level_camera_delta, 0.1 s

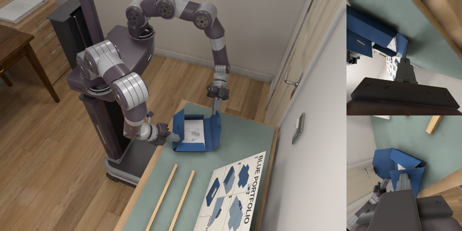R -7 925 602, 76 62 20, -60 79 -16, 0. L 179 936 750, -19 54 -82, 95 31 -1, 1. Base. Camera 1012, -2 79 62, 100 2 0

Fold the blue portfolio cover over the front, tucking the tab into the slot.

R506506499500500500500 L500500500500500500499 B500500500
